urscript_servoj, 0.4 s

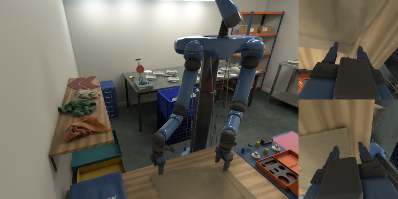R joints 34 30 65 0 -96 38, 521 -516 857, 0 0 -100, -95 -31 0, 62. L joints -37 33 58 0 -91 -38, 520 -115 848, 0 0 -100, -96 -27 0, 61. Torso joints 718. Base. Camera 1239 -603 1676, -90 5 -44, 6 100 -2
servoj([0.5961, 0.5261, 1.1417, -0.0027, -1.6696, 0.6600]) # right
rq_move(88) # right
servoj([-0.6455, 0.5833, 1.0162, -0.0025, -1.5958, -0.6561]) # left
rq_move(90) # left
set_torso([0.718])
set_base([0.000, 0.000, 0.0000])

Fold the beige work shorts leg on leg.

servoj([0.5934, 0.5467, 1.0930, -0.0029, -1.6419, 0.6671]) # right
servoj([-0.6362, 0.5887, 0.9952, -0.0023, -1.5811, -0.6611]) # left
set_base([0.000, 0.000, 0.0001])
